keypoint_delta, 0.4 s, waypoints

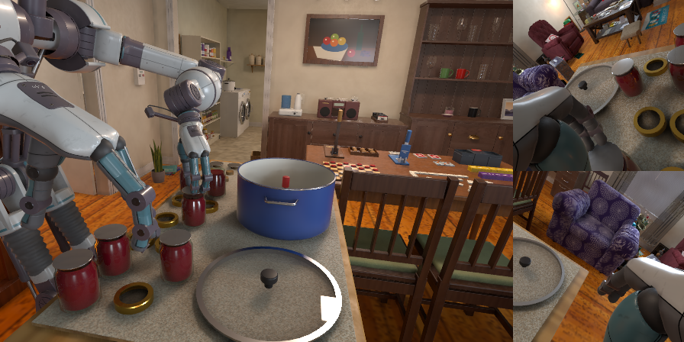R -190 178 317, 0 100 0, 99 0 -15, 119, tips 21 -14 152, 34 130 154, 9 130 155. L -162 308 791, -1 100 1, -56 -1 83, 39, tips 22 -29 153, 33 -86 154, 9 -90 155. Base. Camera 442, 1 32 95, 100 -4 0

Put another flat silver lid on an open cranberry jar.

R500500500t500500500i500500500m499500500 L500507501508501486492501511t501488497i500504499m500507498 B500500500
